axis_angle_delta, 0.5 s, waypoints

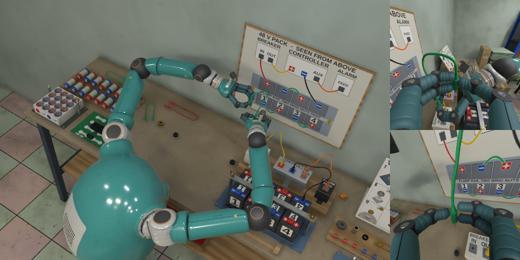R 630 55 333, 53 77 -35, 77 -61 -16, 12, tips 0 -17 129, 12 12 130, -12 12 130. L 580 38 446, 56 -80 -23, -82 -57 -1, 4, tips 0 12 130, 12 -8 131, -12 -10 132. Base. Camera -250 -936 1603, 35 59 -73, 89 -46 5

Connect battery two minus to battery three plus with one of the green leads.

right position: 0.0 0.0 0.1; gripper: 0.0; thumb: 0.0 1.2 -0.5; index: 0.0 -1.0 -0.4; middle: 0.0 -1.1 -0.4
left position: 0.0 0.0 0.0; gripper: 0.0; thumb: 0.0 -1.8 -1.3; index: 0.0 1.5 -1.0; middle: 0.0 1.7 -1.0
